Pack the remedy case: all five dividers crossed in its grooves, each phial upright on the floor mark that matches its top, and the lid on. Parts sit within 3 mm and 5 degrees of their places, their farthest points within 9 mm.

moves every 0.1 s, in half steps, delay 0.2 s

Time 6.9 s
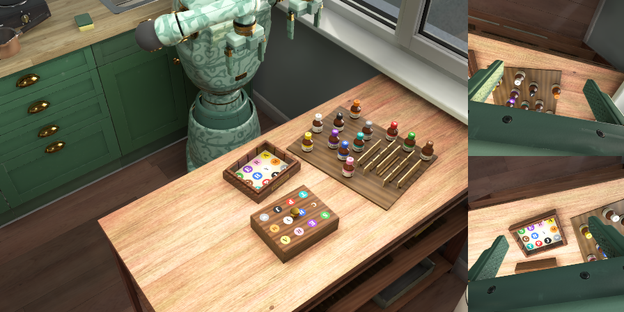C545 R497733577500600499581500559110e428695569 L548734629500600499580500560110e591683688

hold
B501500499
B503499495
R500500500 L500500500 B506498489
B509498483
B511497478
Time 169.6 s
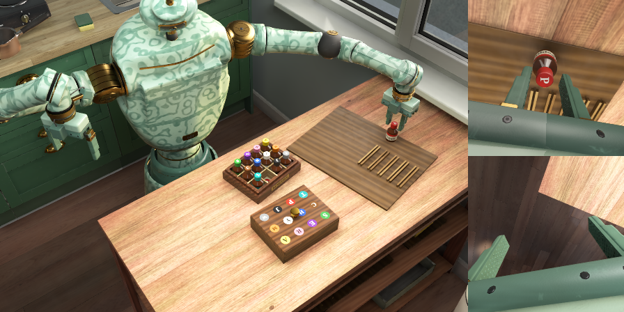C545 R383732485500600500594500466110e327712512 L624793568500600499570499429039e571740618

hold
hold
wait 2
L500486500
L500470500
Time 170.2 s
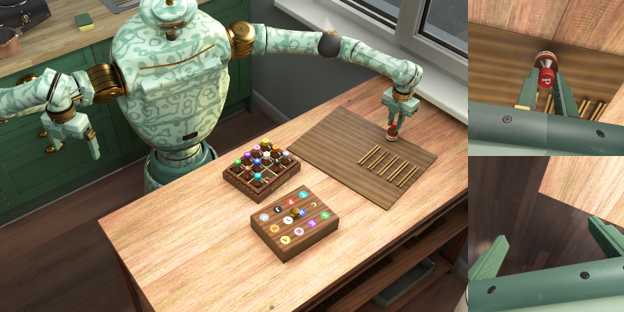C545 R383732485500600500594500466110e327712512 L624793569500600499570499429021e571740618

L498444501
L496422500
L482414492
L463420483
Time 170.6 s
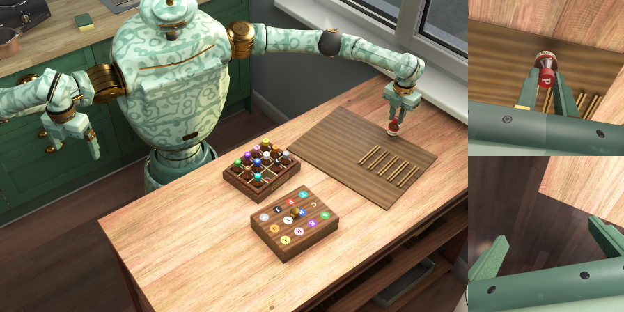C545 R383732485500600500594500466110e327712512 L624785569500600499570499429021e571738618

L437440474
L414460464
L401480458
L396494456
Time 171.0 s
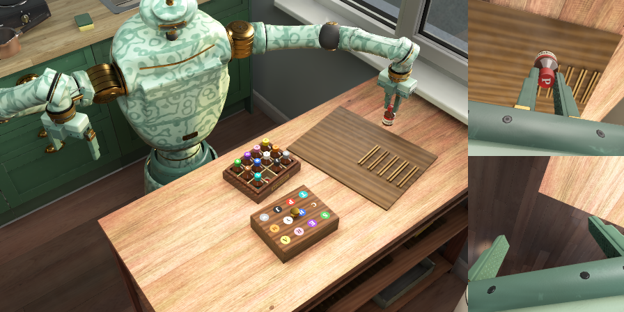C545 R383732485500600500594500466110e327712512 L614770564501600499570499429021e571733620

L395500454
L395500454
L393500455
L393500455
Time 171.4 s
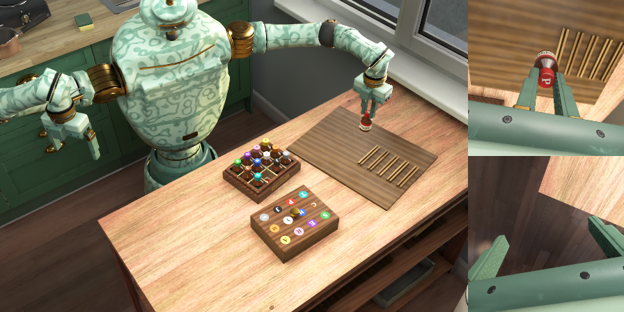C545 R383732485500600500594500466110e327712512 L592768555501600499570499429021e571732623

L393502455
L396502456501500502500
L395500454
L395498454
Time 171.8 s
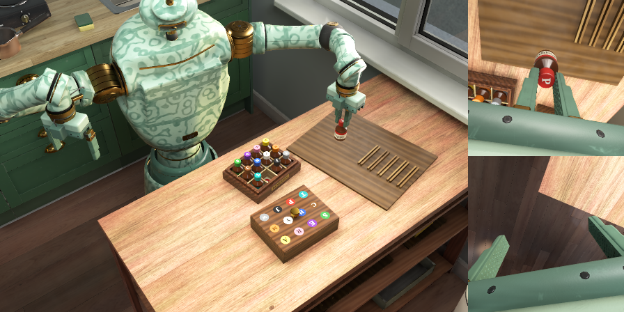C545 R383732485500600500594500466110e327712512 L570768545501600499570499429021e571731618

L396500456
L396500456
L398498455
L398498455
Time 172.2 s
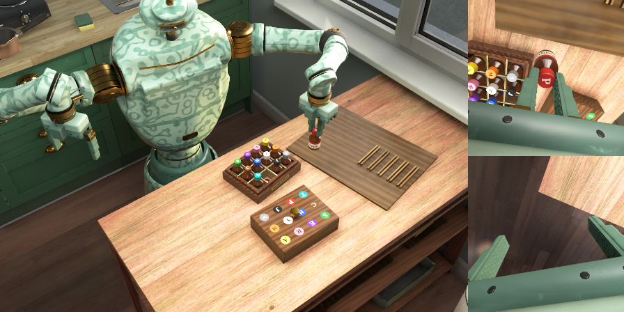C545 R383732485500600500594500466110e327712512 L548768536501600500570499429021e570730605

L398500457
L403502457
L416504463
L430508470
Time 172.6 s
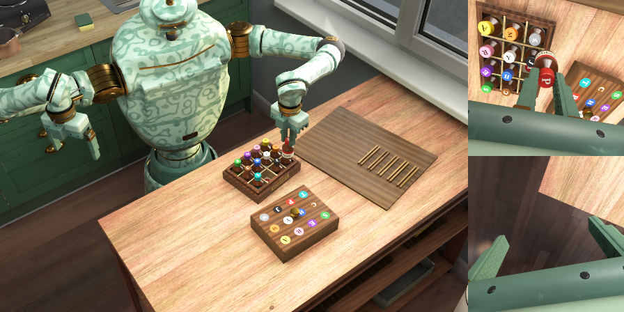C545 R383733485500600500594500466110e327712512 L525768526500600500570499429021e566727588

L454512482
L477512490
L492506497500500500500
hold
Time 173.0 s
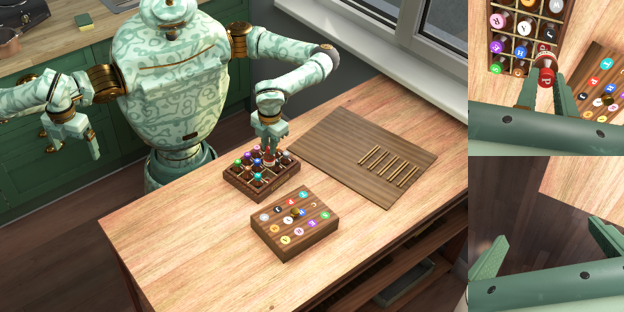C545 R383733485500600500594500466110e327712512 L512771521500600500570500429021e560726576

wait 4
L501498502
hold
hold
hold
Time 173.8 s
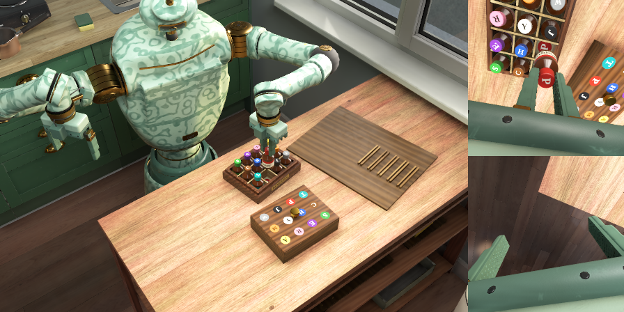C545 R383733485500600500594500466110e327712512 L512771520500600500570500429021e559727575

L499510503
L497522503
L496540502
L496552502
L498552501
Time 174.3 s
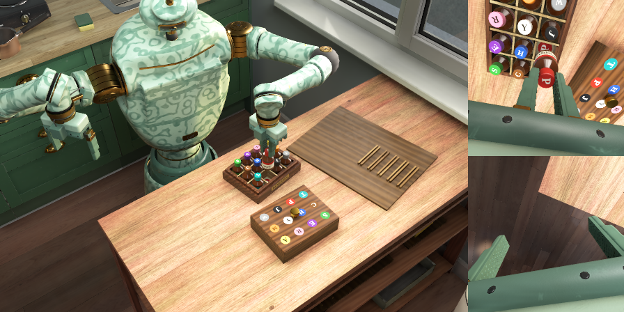C545 R383733485500600500594500466110e327712512 L512773521500600500570499429021e559728575

L499544503
L499538503
L501536502
L500532500
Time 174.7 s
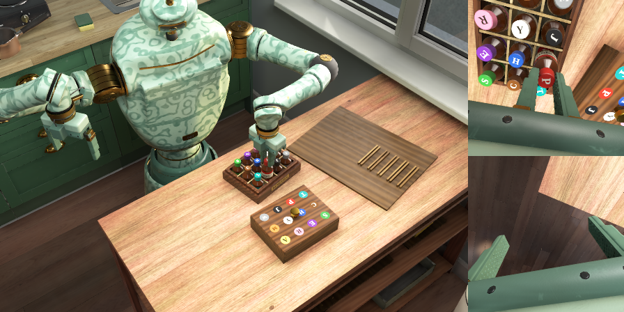C545 R383733485500600500594500466110e327712512 L511784521500600500570500429021e559736575

L500526500
L499516503
L499510503500500500510
hold
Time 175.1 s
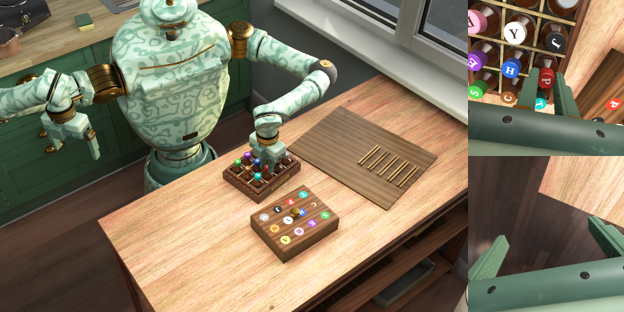C545 R383732485500600500594500466110e327712512 L511792520500600500570500429021e559741576

hold
hold
hold
hold
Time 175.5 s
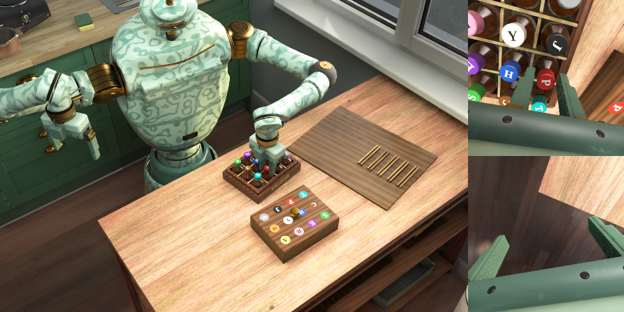C545 R383733485500600500594500466110e327712512 L511793521500600500570500429031e559742576

hold
L500486500
L501472497
L506456487e499478492
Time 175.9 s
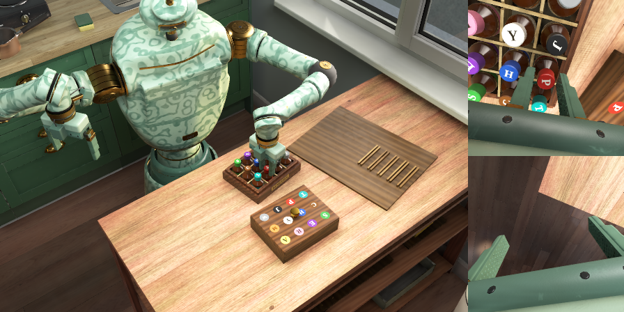C545 R383733485500600500594500466110e327712512 L511793521500600500570500429031e559742576

L511448474500498500513e493474483
L523456445
L535470417500496500500
L543484403500494500500
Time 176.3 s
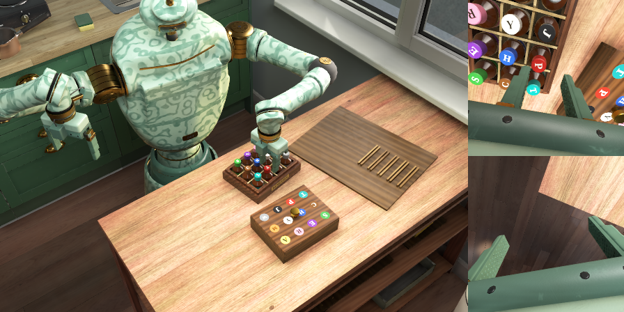C545 R383733485500600500594500466110e327712512 L513783516500600500571500429044e558737574

L544494400500494500500
L543500398497494499500
L542502401497494499500
L538506413497494499500
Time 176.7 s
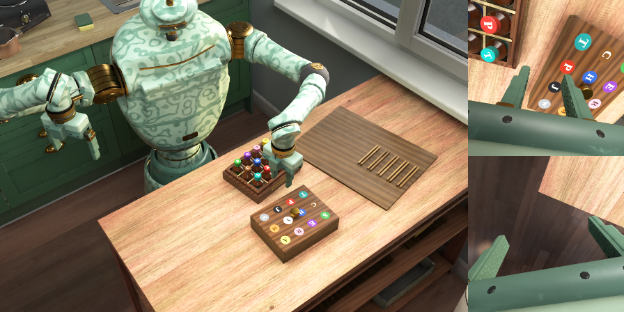C545 R383732485500600500594500466110e327712512 L522780495499600501573501432044e550735564

L530510432
L521512455
L512512476
L506508489
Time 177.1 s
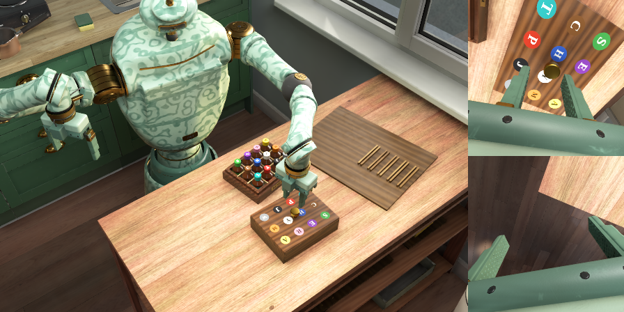C545 R383733485500600500594500466110e327712512 L529782479499600501576502435044e536735551

hold
hold
hold
L497510503
L495522504
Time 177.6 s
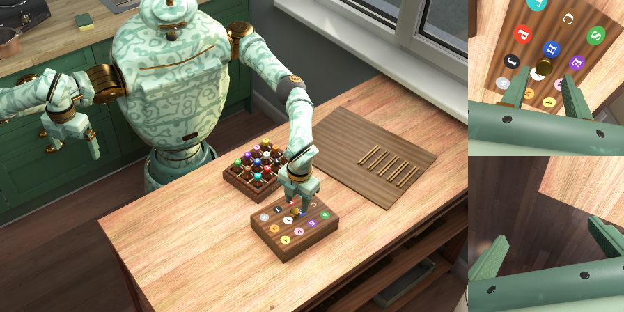C545 R383733485500600500594500466110e327712512 L530783476499600500576500434044e531735549

L496532502
L498536501499500498500
L496532502
L501526502
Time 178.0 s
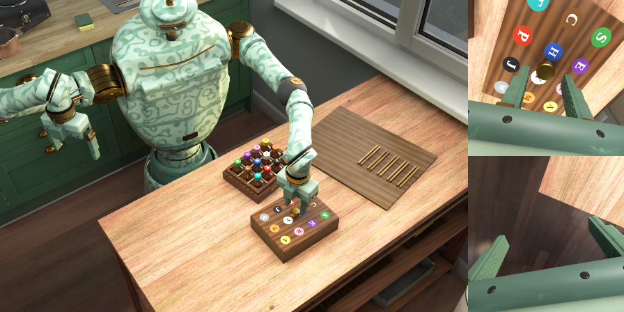C545 R383733485500600500594500466110e327712512 L530788476500600500576500435044e532737549

L501518502
L500510500500500500470
L498504501
hold
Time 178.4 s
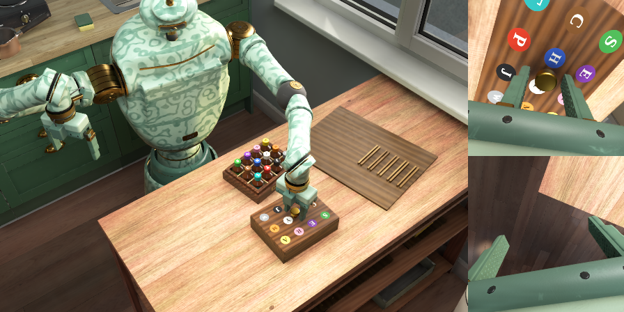C545 R383733485500600500594500466110e327712512 L529794477500600500576500435044e532741549

hold
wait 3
L500488500
L500474500
L499448503500502500500
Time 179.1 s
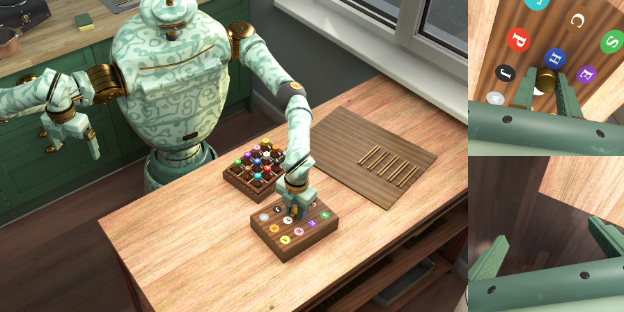C545 R383733485500600500594500466110e327712512 L529794477500600500576500435027e532741549

L498428505500506500500
L497430510500518500500
L494446513500530500500
L494460513500536500500
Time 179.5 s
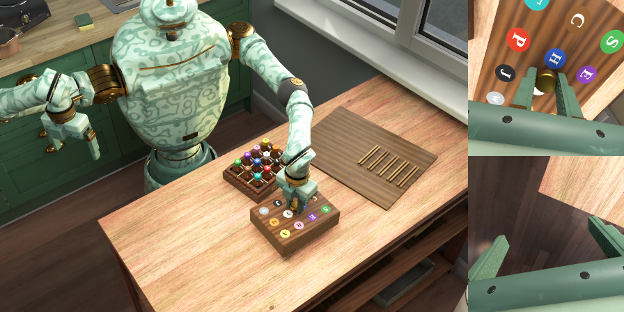C545 R383732485500600500594500466110e327712512 L529785477500600500574500433027e533736549

L494470513500538500500
L493474516500538500500
L494476517500536500500
L492480518500536500500
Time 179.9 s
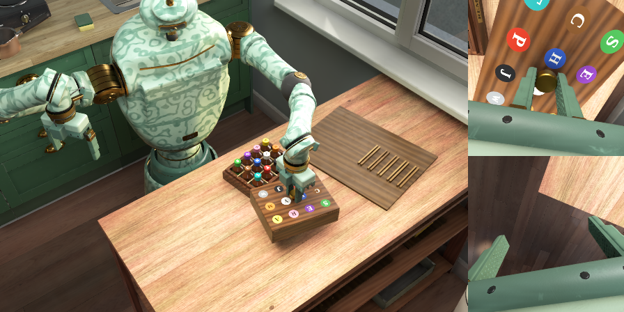C545 R383733485500600500594500466110e327712512 L528776479501600500555499416027e536733551

L492482518501538502500
L493482520501538502500
L491484521500538500500
L492486523500536500500
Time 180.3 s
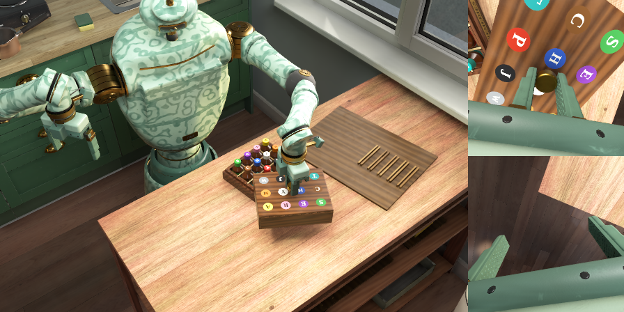C545 R383733485500600500594500466110e327712512 L527772483500600500529500404027e539733553

L490488523500538500500
L490488523500538500500
L490490523500538500500
L490490523500536500500
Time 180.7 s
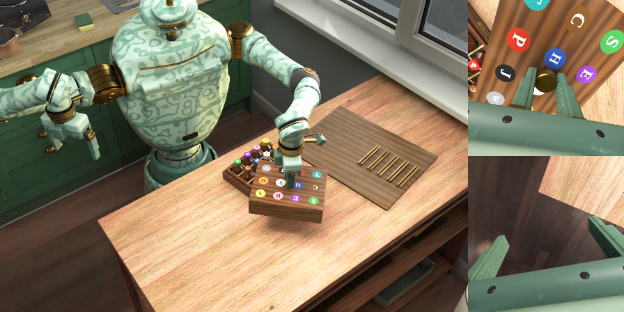C545 R383733485500600500594500466110e327712512 L525769488500600499501499400027e543734556

L490492523501536502500
L490492523503538501500
L491494525500538500500
L489494526500538500500
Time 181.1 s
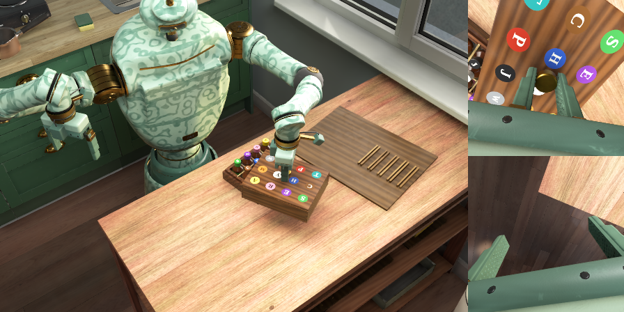C545 R383733485500600500594500466110e327712512 L523768493500600499472499404027e546735559

L491494525500538500500e514494514
L490496523500538500500e512494514
L490496523500536500500e512494514
L491496525501536502500e514492514
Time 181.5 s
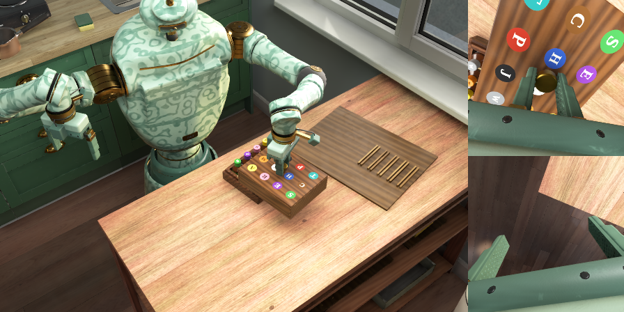C545 R383733485500600500594500466110e327712512 L521767498500600499446499416027e548735562

L491496525501538502500
L491496525500538500500
L488496524500536500500e512492513
L488498524502538499500e512492514
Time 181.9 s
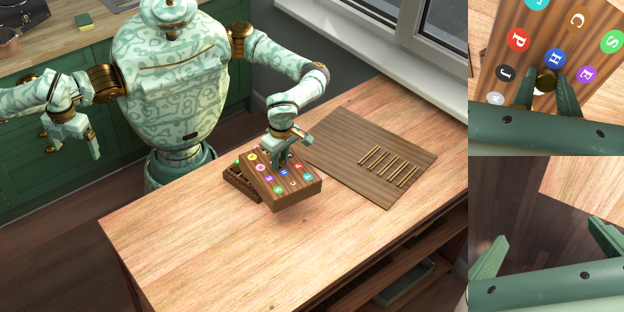C545 R383733485500600500594500466110e327712512 L519767503499600499424499435027e551735565

L491496525500538500500e509500511
L491498525500538500500e510498513
L491498525500536500500e510494513
L490496523501536502500e508498510
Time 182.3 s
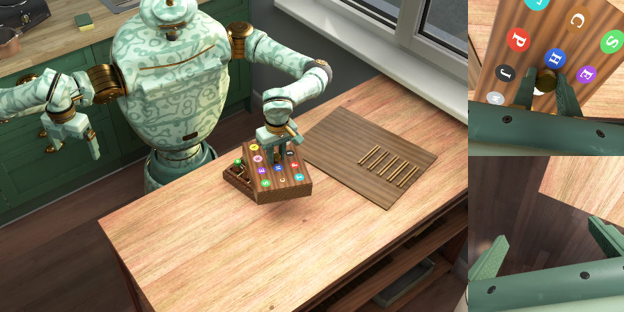C545 R383733485500600500594500466110e327712512 L517767508500600499408500460027e554734567

L490496523501538502500e508498510
L491498525500538500500e509492511
L491498525500538500500
L489498526500538500500
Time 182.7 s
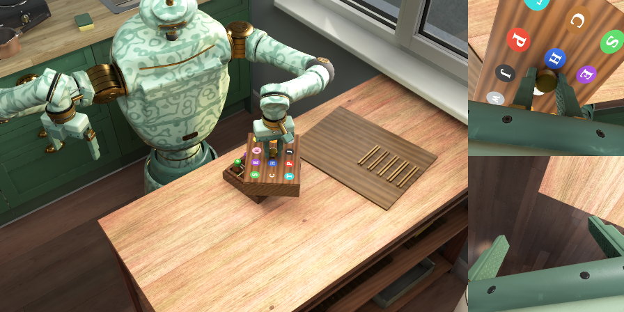C545 R383733485500600500594500466110e327712512 L515767513499600500401499487027e556734570

L491498525500536500500e506500510
L491498525500536500500e506492509
L489496526500538500500e506496509
L488498529500538500500e506500510
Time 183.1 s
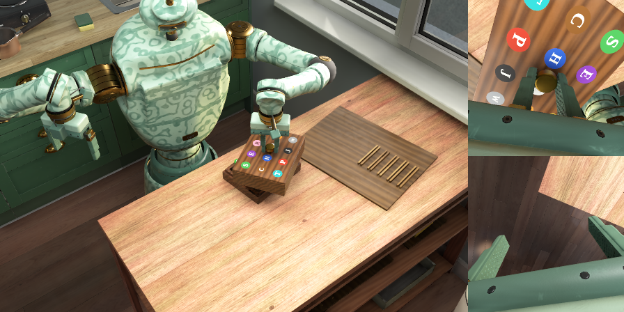C545 R383733485500600500594500466110e327712512 L513767518500600500401500516027e557734573

L488500533501536502500e510492515
L483502544503528501500
L481504549502520499500
L483508539500510500500
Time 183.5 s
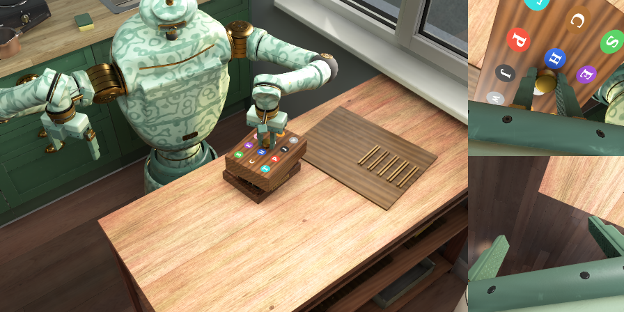C545 R383733485500600500594500466110e327712512 L511768524499600500410500543027e559734575

L490510523
L496506510
hold
hold
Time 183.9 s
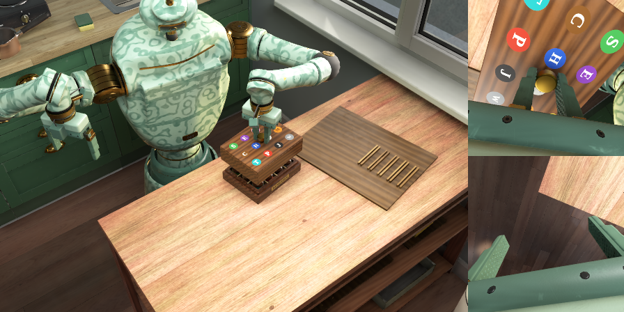C545 R383732485500600500594500466110e327712512 L508770532500600500414500552027e561734578

hold
hold
L502508499500502500500
L502522499
L500538500
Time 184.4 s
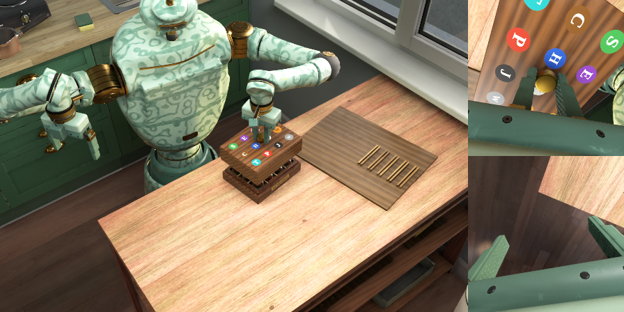C545 R383733485500600500594500466110e327712512 L507770533499600500414499551027e561734578

L501548502
L501546502
L501536502
L499528503499500498500
